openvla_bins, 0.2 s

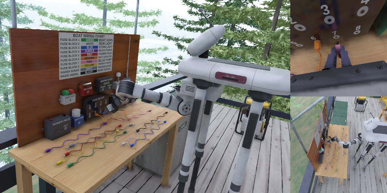R -311 127 1723, -69 49 54, 50 -21 84, 13. Base. Camera 732, 11 -95 -30

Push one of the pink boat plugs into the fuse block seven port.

125 127 129 128 128 128 0 128 128 128
